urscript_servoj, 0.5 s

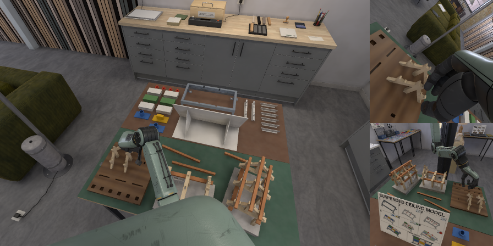R joints -94 19 90 22 -74 -53, -36 610 170, 12 22 -97, -80 59 3, 22, tips 19 36 149, 31 77 150, 9 77 150, -13 48 79. Torso joints 841. Base. Head 72 50. Camera 54 73 948, 20 61 -76, 95 -31 0
servoj([-1.6365, 0.3340, 1.5780, 0.3774, -1.2978, -0.9337])
rq_move(207)
set_thumb([0.019, 0.036, 0.149])
set_index([0.031, 0.077, 0.150])
set_middle([0.009, 0.077, 0.150])
set_ring([-0.013, 0.048, 0.079])
set_torso([0.841])
set_base([0.000, 0.000, 0.0000])
set_head([1.2517, 0.8694])

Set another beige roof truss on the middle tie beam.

servoj([-1.7020, 0.4891, 1.1666, 0.4122, -1.0597, -0.9761])
rq_move(206)
set_ring([-0.013, 0.048, 0.080])
set_head([1.2488, 0.8689])
